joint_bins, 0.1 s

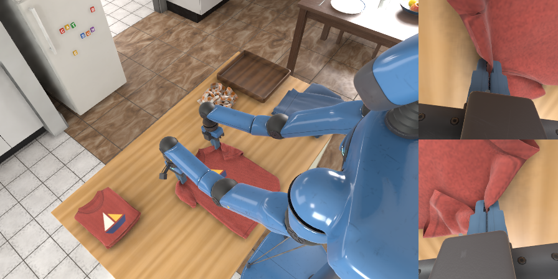R joints -12 44 41 2 -96 -78, 616 -95 28, -20 -1 -98, 98 1 -20, 5. L joints -7 41 47 1 -99 -82, 614 144 29, -20 0 -98, -98 -1 20, 6. Torso joints 703. Base. Camera 74 557 1213, 40 -45 -80, -77 -64 -2

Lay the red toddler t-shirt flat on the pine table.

128 130 124 128 130 127 0 128 131 121 128 129 128 18 128 128 128 128
